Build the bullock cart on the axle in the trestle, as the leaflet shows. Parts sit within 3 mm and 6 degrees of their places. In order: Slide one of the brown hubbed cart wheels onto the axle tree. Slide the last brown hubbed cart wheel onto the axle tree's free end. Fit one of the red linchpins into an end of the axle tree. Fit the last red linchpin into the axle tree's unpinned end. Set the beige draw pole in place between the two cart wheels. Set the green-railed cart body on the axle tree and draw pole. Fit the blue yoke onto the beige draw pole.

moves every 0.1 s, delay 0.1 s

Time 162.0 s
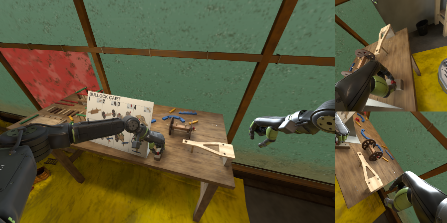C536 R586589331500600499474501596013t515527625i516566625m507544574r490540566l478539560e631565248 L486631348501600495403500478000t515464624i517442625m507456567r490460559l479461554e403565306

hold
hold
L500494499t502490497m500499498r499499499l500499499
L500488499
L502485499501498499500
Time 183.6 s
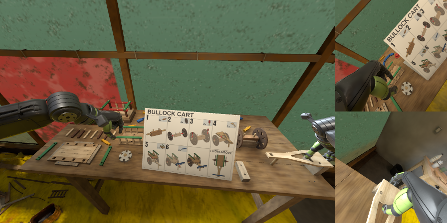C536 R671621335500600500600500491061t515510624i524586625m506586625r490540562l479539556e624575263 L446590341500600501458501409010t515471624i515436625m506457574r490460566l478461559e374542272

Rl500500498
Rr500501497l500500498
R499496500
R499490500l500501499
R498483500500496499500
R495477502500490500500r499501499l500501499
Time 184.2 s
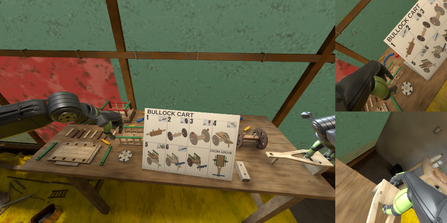C536 R671619335500600500600500491061t515509624i524586625m506586625r490541558l479539552e624574263 L446590341500600501458501409010t515471624i515436625m506457574r490460566l478461559e374542272

R489476506500485500500
R484477510500483500500
R479480513500482500500r500501499l500501499
R476483515500481500500
R475486516500481500500
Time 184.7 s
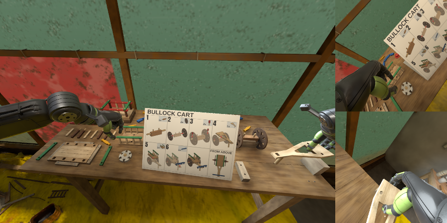C536 R663607340501600500598499521061t515509624i524586625m506586625r490542556l478541551e627571259 L446590341500600501458501409010t515471624i515436625m506457574r490460566l478461559e374542272

R474489516500481500500
R473491517500481501500
R473493517500482501500
R472494517500482500500
R472495517501481500500e499498504
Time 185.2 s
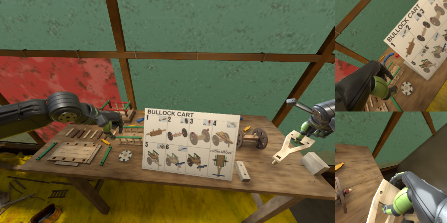C536 R650602349500600500586500551061t515509624i524586625m506586625r490542556l478541551e626570260 L446590341500600501458501409010t515471624i515436625m506457574r490460566l478461559e374542272

R472497517501481500500
R473498516500482500500
R472499517500482500500
R472501517500481501500
R473503517500481501500
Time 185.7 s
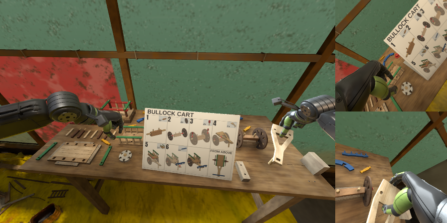C536 R635600358501600500563499577061t515509624i524586625m506586625r490542556l478541551e625571264 L446590341500600501458501409010t515471624i515436625m506457574r490460566l478461559e374542272

R473504517500482500500
R473506517500482500500
R473509517500481500500
R475512515500482500500
R478516513500482500500
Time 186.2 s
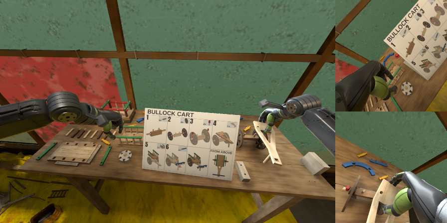C536 R620603368500600500532500595061t515509624i524586625m506586625r490542556l478541551e621573271 L446590341500600501458501409010t515471624i515436625m506457574r490460566l478461559e374542272

R483520510500485500500
R489521506501490500500
R494516502501494500500
hold
R500501499
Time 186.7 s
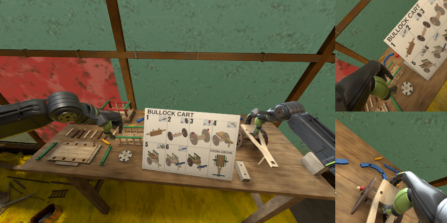C536 R612613373501600501509499600061t515509624i524586625m506586625r490542556l478541551e617577274 L446590341500600501458501409010t515471624i515436625m506457574r490460566l478461559e374542272

hold
hold
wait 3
R500501499499500500500
R499503498
R499504498499500501500
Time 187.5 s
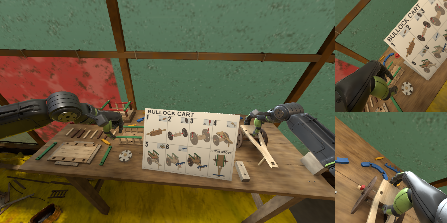C536 R612613373500600500509500600061t515509624i524586625m506586625r490542556l478541551e617577274 L446590341500600501458501409010t515471624i515436625m506457574r490460566l478461559e374542272

R499505497
R500505498
R500505499
R500506499
R500507499
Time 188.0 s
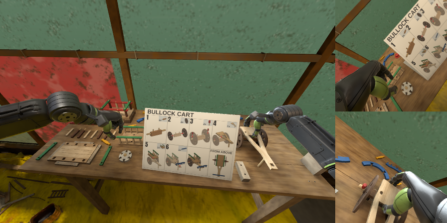C536 R612616372500600500508501600061t515509624i524586625m506586625r490542556l478541551e617578273 L446590341500600501458501409010t515471624i515436625m506457574r490460566l478461559e374542272

R500506499
R500505499
R500505499i500488500m499488498r500501500
R500505499
R500506499
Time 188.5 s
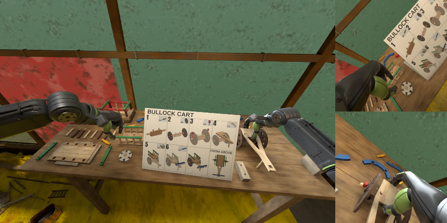C536 R612619372500600499509501600061t515509624i524586625m506586625r490543556l478541551e617580273 L446590341500600501458501409010t515471624i515436625m506457574r490460566l478461559e374542272

R500505499
R500503499
hold
hold
hold
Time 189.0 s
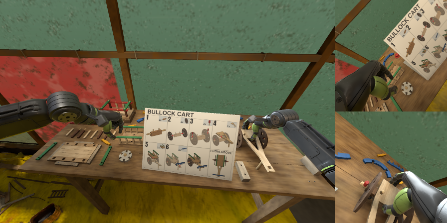C536 R612621372500600499509501600061t515509624i524586625m506586625r490543556l478541551e617580273 L446590341500600501458501409010t515471624i515436625m506457574r490460566l478461559e374542272

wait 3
Rt501512499i500494500m500494499
Rt500501500i500500501m500499500
Rt500498500i500502500m500502500
Rt500496500i500504500m500504500
Rt500490500i500509499m500509500r500499502l500499501
Ri500507500r500500504l501497503
Rt500495500i499503500m500503500r500499504l501498505
Rr500498506
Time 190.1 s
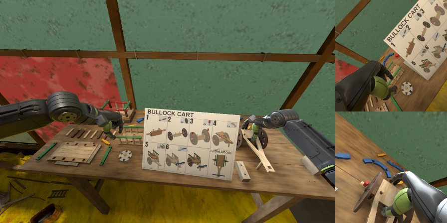C536 R612621372500600499509501600080t515500625i524595625m506595625r490542558l478540552e617580273 L446590341500600501458501409010t515471624i515436625m506457574r490460566l478461559e374542272

Rr500498505
Rr500499504l500500502
hold
Rr500500502l500500502
hold
Rl501500502
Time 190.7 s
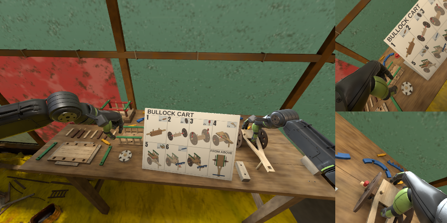C536 R612621372500600499509501600080t515499624i523594626m506594625r490540566l478539558e617580273 L446590341500600501458501409010t515471624i515436625m506457574r490460566l478461559e374542272

Le499508501
Rl500500501 Le499517503
Le498518502
Le499515502
Le500512502
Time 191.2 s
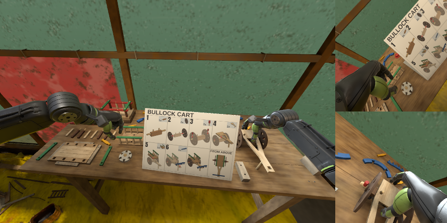C536 R612621372500600499509501600080t515499624i523594626m506594625r490540566l478539559e617581273 L445590341500600501458501409010t515471624i515436625m506457574r490460566l478461559e374547273

Le500512502
Le500514503
Re500499501 Le501516503
Le502516502
Le501516502
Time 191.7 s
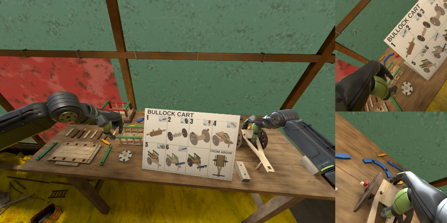C536 R612621372500600499509501600080t515499624i523594626m506594625r490540566l478539559e617580273 L445590341499600501458501409010t515471624i515436625m506457574r490460566l478461559e374555274

Le501515502
Re501497500 Le502517504
L500500499500500499500e504518503
Le505520503
Le506521504
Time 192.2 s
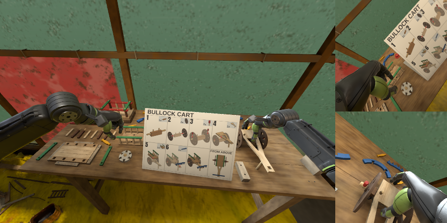C536 R612621372500600499509501600080t515499624i523594626m506594625r490540566l478539559e617579273 L445590341500600501458501409010t515471624i515436625m506457574r490460566l478461559e375563276

Le507520505
Le507517505
hold
hold
hold
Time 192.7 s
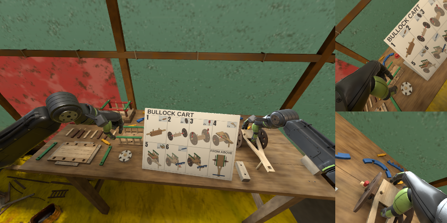C536 R612621372500600499508501600080t515499624i523594626m506594625r490540566l478539559e617580273 L446590341500600501458501409010t515471624i515436625m506457574r490460566l478461559e378572278

R499491499 L499501504502503502500t500513500i500487500
R499481499 L500503510505507503500t500521500i500479500
R499471497 L500506514507511504500
R499467492 L500510517509514505500
R497467477 L500511519510515506500
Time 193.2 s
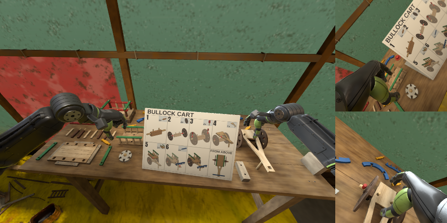C536 R612610371500600500509500600080t515499624i523594626m506594625r490540566l478539559e619576272 L445592347495599511444506417040t515491624i515415625m506456574r490460566l478461559e379574278

R493471462 L501512518510514506500
R492473454 L501512517510514506500
R491474453 L500512517510515506500
R491476454 L499513518510515506500
R492477457 L499513518509514506500
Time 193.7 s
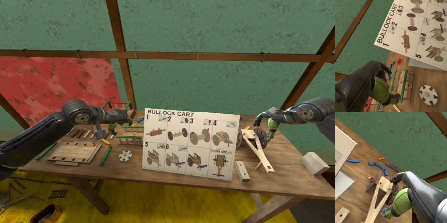C536 R608596351500600500509500600080t515499624i523594626m506594625r490540566l478539559e627571258 L445598357489595529425511435041t515492624i515415625m506456574r490460566l478461559e380577279

R494481465 L500514517509514506500
R495486475 L500514517510515505500
R497493487 L499515517510515505500
R499498495 L499515517510515506500
L499516517510515506500
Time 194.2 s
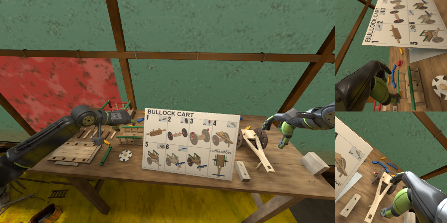C536 R606589337500600500509500600080t515499624i523594626m506594625r490540566l478539559e632564246 L445605368490587548409512460041t515492624i515415625m506456574r490460566l478461559e382580280

L499516517509514506500
L499516516509514506500
L499516515510515506500
L499518513510515506500
L499519512509514505500
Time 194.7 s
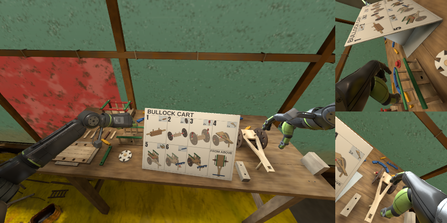C536 R606589337500600499509501600080t515499624i523594626m506594625r490540566l478539559e632564246 L445614378496576565401505488041t515492624i515415625m506456574r490460566l478461559e385584282

L499518509507511504500
L499515506505507503500
L499509502503504502500
hold
hold
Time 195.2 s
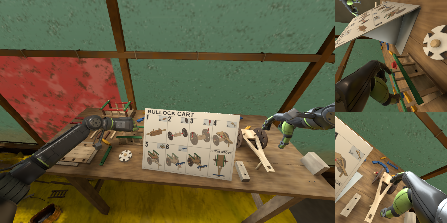C536 R606589337500600499509501600080t515499624i523594626m506594625r490540566l478539559e632564246 L445621382502570572400500503041t515492624i515415625m506456574r490460566l478461559e388588283

hold
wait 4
L501509502
L501518504
L501521505
L501518506500500500500
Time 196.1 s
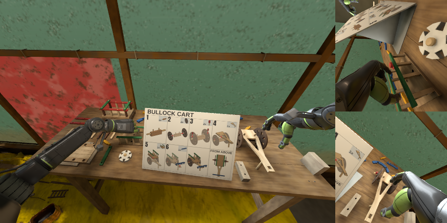C536 R606589337500600499509501600080t515499624i523594626m506594625r490540566l478539559e632564246 L445626383502570571400500503041t515492624i515415625m506456574r490460566l478461559e390590284

L501512506
L501505506
L500501507
L500501507
L500501507
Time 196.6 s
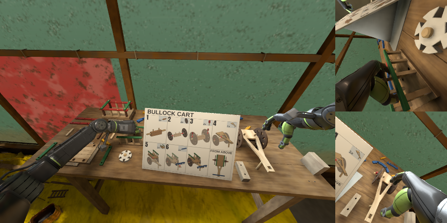C536 R606589337500600499509501600080t515499624i523594626m506594625r490540566l478539559e632564246 L445630387502570571400500503041t515492624i515415625m506456574r490460566l478461559e394593286

L499501506
L500500503
hold
L500500499
hold
Lt500494500i500505500
hold
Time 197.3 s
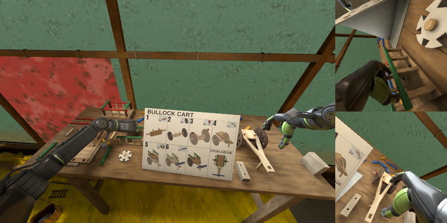C536 R606589337500600499509501600080t515499624i523594626m506594625r490540566l478539559e632564246 L445630389502570571400499503041t515492624i515415625m506456574r490460566l478461559e396593288

Lt500494500i500505500
Lt500496500i500505500
Lt500497500i500505500
Lt500497500i500505500
Lt500496500i500505500
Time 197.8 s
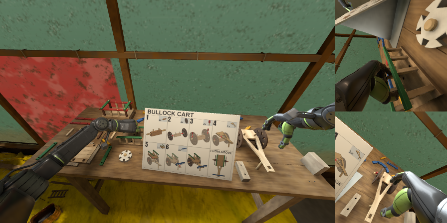C536 R606589337500600499509501600080t515499624i523594626m506594625r490540566l478539559e632564246 L445630389502570571400499503030t515485624i515423625m506456574r490460566l478461559e396593288

Lt500491499i500509499m500500499r500500499
Lt501480497i502519496m500500497r500500497l501500498
Lt502471493i503527492
Lm500500497r500500497l501500497
Lt502470493i503529492m500500497r500500497
Lm500500497l501500498
Lm500500497r500500497l500500498
hold
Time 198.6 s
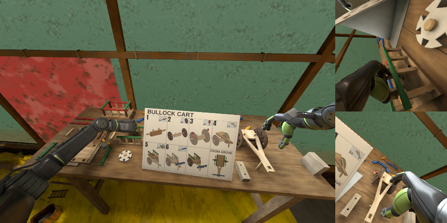C536 R606589337500600499509501600080t515499624i523594626m506594625r490540566l478539559e632564246 L445630389502570571400499503027t514483624i514425625m506456569r490460561l479460555e396593288

L500499499t503471492m500500497r500499497l500500498
L499493499
L498485498m500500497r500499498l500499498
L494475493
L490468487
L488465477500499500500t502471492m500499499r499499499l500499499
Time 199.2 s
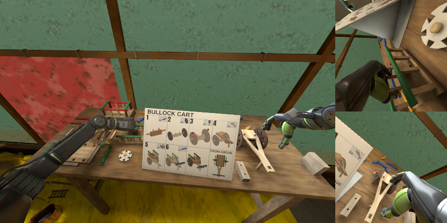C536 R606589337500600499509501600080t515499624i523594626m506594625r490540566l478539559e632564246 L444624388502570571400499503026t515482624i514425625m506456564r490459557l478460552e393590287

L490465469500498500500
L491465463500498500500e470475474
L491465461500497500500m500499499r500498499
L492464460500496500500
L494463461499496500500
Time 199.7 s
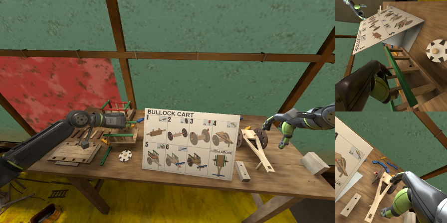C536 R606589337500600499509501600080t515499624i523594626m506594625r490540566l478539559e632564246 L439605371499570572400499500027t515482624i514425625m506455563r490458556l478459551e379579275

L495462463499496499500
L496460466500495499500
L498459468500493500500
L499459470500493500500
L500465476500494500500t501471492i505530491
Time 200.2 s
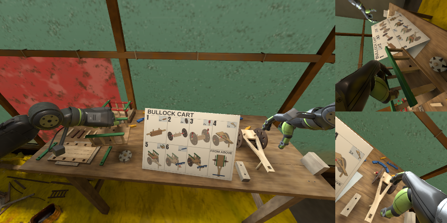C536 R606589337500600499509501600080t515499624i523594626m506594625r490540566l478539559e632564246 L437584352492570571401499490027t515482624i514425625m506455562r490457556l478459551e370564261

L500475483499495500500
L500487491
hold
hold
hold
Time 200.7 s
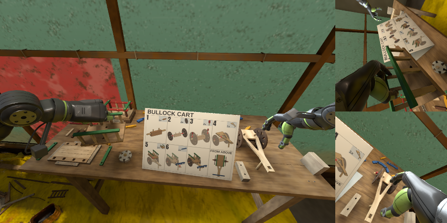C536 R606589337500600499509501600080t515499624i523594626m506594625r490540566l478539559e632564246 L436572344487570570402499483027t514482624i514425625m506455562r490457556l478459551e368559258

hold
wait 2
L501500500
hold
L500500500
hold
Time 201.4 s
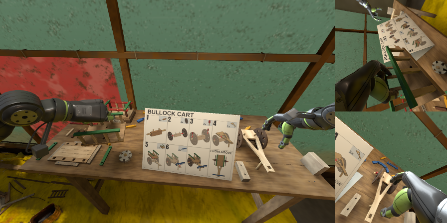C536 R606589337500600499509501600080t515499624i523594626m506594625r490540566l478539559e632564246 L437573344487570570401499483027t514482624i514425625m506455562r490457556l478459551e368559258

hold
B500496500
B499490500
B498483500
B497476500
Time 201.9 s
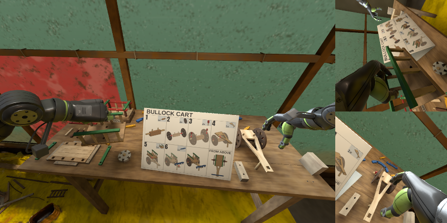C536 R606589337500600499509501600080t515499624i523594626m506594625r490540566l478539559e632564246 L437573344488570570401500483027t514482624i514425625m506455562r490457556l478459551e368559258

B496469500
B495464501
B494458501
B494453500
B494448500
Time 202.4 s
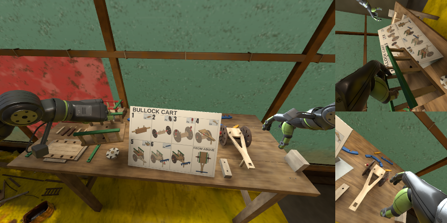C536 R606589337500600499509501600080t515499624i523594626m506594625r490540566l478539559e630564246 L437573344488570570401500483027t514482624i514425625m506455562r490457556l478459551e366559259

B493445501
B492441501
B492438500
B492435500
R501501500 B492434501
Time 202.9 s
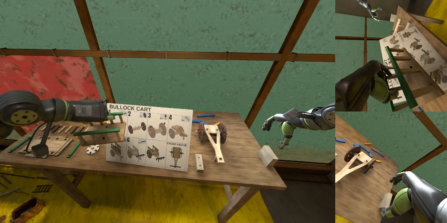C536 R606589337500600499509501600080t515499624i523594626m506594625r490540566l478539559e629564247 L437573344488570570401500483027t514482624i514425625m506455562r490457556l478459551e365559259

B492434501
B491434501
B491435501
B492436501
B493438500
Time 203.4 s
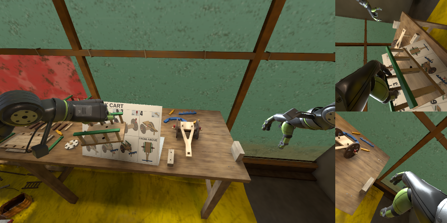C536 R606589337500600499509501600080t515499624i523594626m506594625r490540566l478539559e628564247 L437572344487570570401499483027t514482624i514425625m506455562r490457556l478459551e365559259

B493441500
B493445500
B493449501
B494454501
B495460500
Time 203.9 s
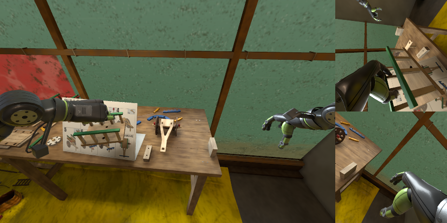C536 R606589337499600499509501600080t515499624i523594626m506594625r490540566l478539559e631564246 L437572344487570570401499483027t514482624i514425625m506455562r490457556l478459551e368559259

B495465500
B496471500
B497478501
B498485500
B499492500
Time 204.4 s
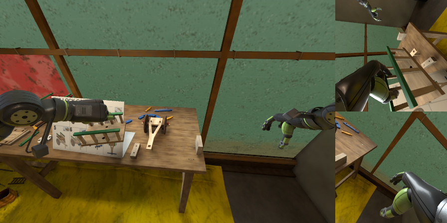C536 R606589337499600499509501600080t515499624i523594626m506594625r490540566l478539559e630564246 L436572344487570570401499483027t514482624i514425625m506455562r490457556l478459551e367559259

hold
hold
hold
hold
hold
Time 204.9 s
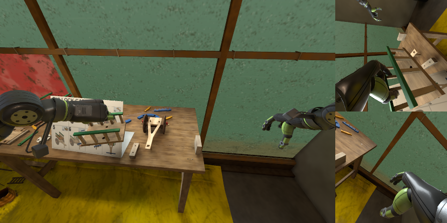C536 R606589337500600499509501600080t515499624i523594626m506594625r490540566l478539559e632564246 L437573344487570570401500483027t514482624i514425625m506455562r490457556l478459551e369559258

L507502503500496500500
L514504507499491500500
L520505511499486499500
L524506513500483499500
L527506514500482499500
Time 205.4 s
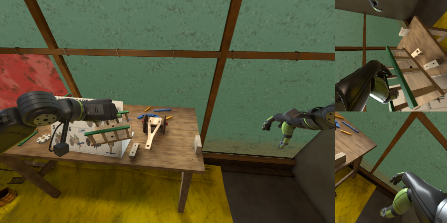C536 R606589337500600499509501600080t515499624i523594626m506594625r490540566l478539559e632564246 L443575348477571567405500468027t514482624i514425625m506455562r490457556l478459551e372565268

L527506515500482499500
L526506515500481499500
L526506515499481499500
L524506517499482499500
L522507519500482499500
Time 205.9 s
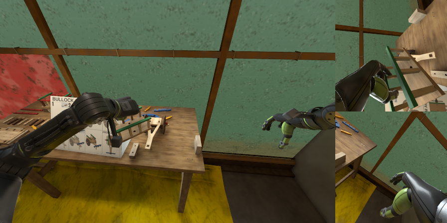C536 R606589337500600499509501600080t515499624i523594626m506594625r490540566l478539559e632564246 L456578356457572554422501438027t514482624i514425625m506455562r490457556l478459551e391575294

L519508522500482499500
L516508524500483499500
L513509528500483499500
L511510531499482499500
L508510534499482499500
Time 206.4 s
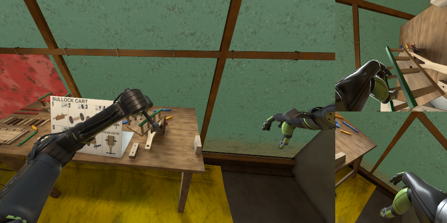C536 R606589337500600499509501600080t515499624i523594626m506594625r490540566l478539559e632564246 L465583370443573537447501415027t514482624i514425625m506455562r490457556l478459551e412577308

L506510537500483500500
L504510539500483499500
L503512540500483499500
L502516538500484499500
L501522533500486499500
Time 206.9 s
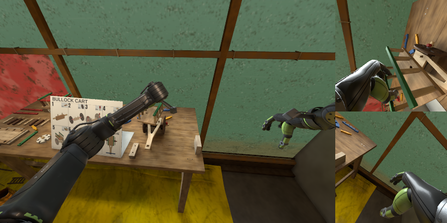C536 R606589337500600499509501600080t515499624i523594626m506594625r490540566l478539559e632564246 L467588390435574515478500402027t514482624i514425625m506455562r490457556l478459551e433574315

L500526523500491499500
L500528513500496499500
L499527506
L499523502501500500500
L499513500
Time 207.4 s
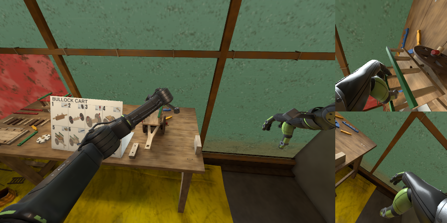C536 R606589337500600499509501600080t515499624i523594626m506594625r490540566l478539559e632564246 L468602399434575506491500400027t514482624i514425625m506455562r490457556l478459551e446575316

L499504500
hold
hold
L499500499500500499500
hold
Lt504471492i505529491
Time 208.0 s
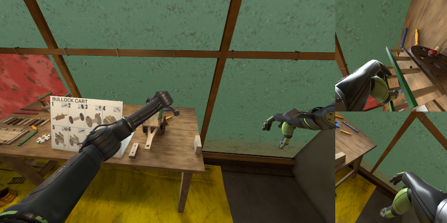C536 R606589337500600499509501600080t515499624i523594626m506594625r490540566l478539559e632564246 L468604399434575507490501400027t514482624i514425625m506455562r490457556l478459551e446576316

hold
hold
hold
hold
hold
L498499498
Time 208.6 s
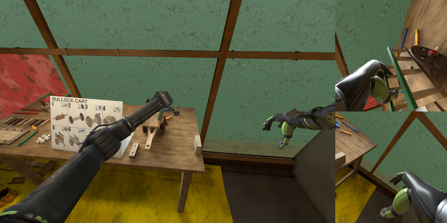C536 R606589337500600499509501600080t515499624i523594626m506594625r490540566l478539559e632564246 L468604399434575507490501400027t514482624i517425625m506455562r490457556l478459551e446576316

L497499498
hold
hold
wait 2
L500501499501498499500t505471492
L500502500501497498500
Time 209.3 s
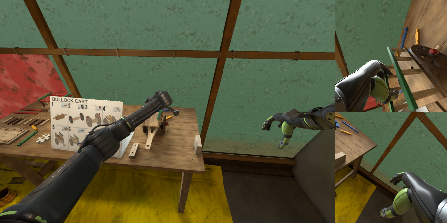C536 R606589337500600499509501600080t515499624i523594626m506594625r490540566l478539559e632564246 L467604399434575507491501400027t514482624i517425625m506455562r490457556l478459551e445576315

L500503500501497497500
L500503499502498498500
L499504499
L499505499
L499505499
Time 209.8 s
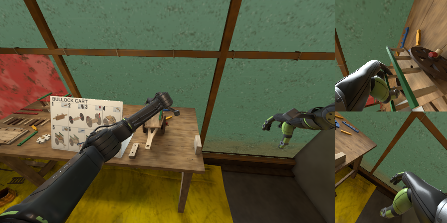C536 R606589337500600499509501600080t515499624i523594626m506594625r490540566l478539559e632564246 L468606399436577506494503400027t516482624i517425625m506455562r490457556l478459551e446577315

L500506499
L499507499
L500507499
L499505499
hold
